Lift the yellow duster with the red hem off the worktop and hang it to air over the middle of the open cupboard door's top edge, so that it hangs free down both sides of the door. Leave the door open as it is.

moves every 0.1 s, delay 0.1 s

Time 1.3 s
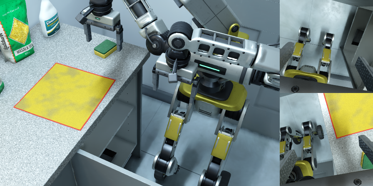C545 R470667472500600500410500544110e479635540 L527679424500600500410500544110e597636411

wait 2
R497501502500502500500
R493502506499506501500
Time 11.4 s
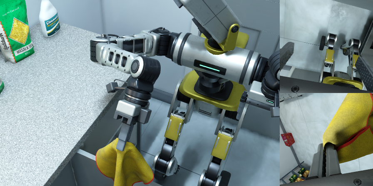C545 R491679364472578443534563569003e473662455 L587679395500600500410500544110e653650404

R504512479499500500500
R501507490
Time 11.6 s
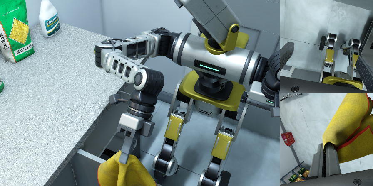C545 R492681360472577443534564569003e476664452 L587679395500600500410500544110e653650404

hold
hold
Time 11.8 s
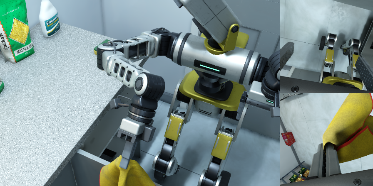C545 R492681360472577443534564569003e477664452 L587678395500600500410500544110e653650404

hold
R500500500
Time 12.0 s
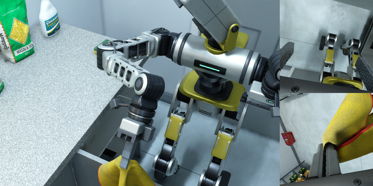C545 R492681360472577443534564569003e477664452 L587678395500600500410500544110e653650404

hold
hold
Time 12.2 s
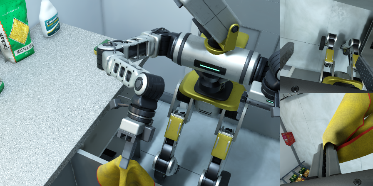C545 R492681360472577443534564569003e477664452 L587678395500600500410500544110e653650404

hold
hold
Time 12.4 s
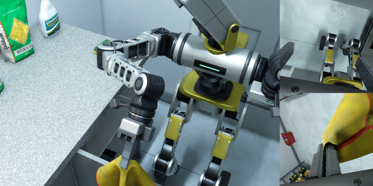C545 R492681360472577443534564569003e477664452 L587679395500600500410500544110e653650404

hold
hold
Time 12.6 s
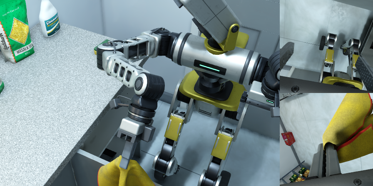C545 R492681360472577443534564569003e477664452 L587679395500600500410500544110e653650404

hold
hold
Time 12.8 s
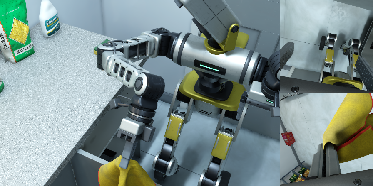C545 R492681360472577443534564569003e477664452 L587679395500600500410500544110e653650404

hold
hold
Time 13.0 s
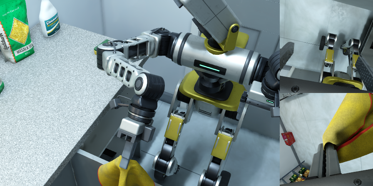C545 R492681360472577443534564569003e477664452 L587679395500600500410500544110e653650404

hold
hold
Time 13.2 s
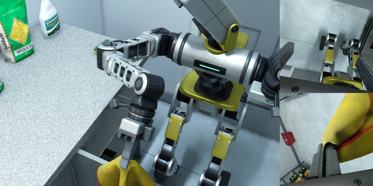C545 R492681360472577443534564569003e477664452 L587679395500600500410500544110e653650404

hold
hold
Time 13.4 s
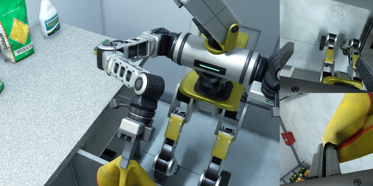C545 R492681360472577443534564569003e477664452 L587678395500600500410500544110e653650404

hold
hold
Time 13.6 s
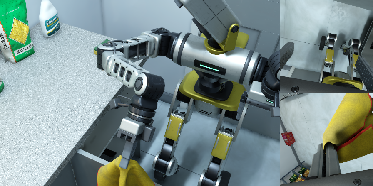C545 R492681360472577443534564569003e477664452 L587678395500600500410500544110e653650404

hold
hold
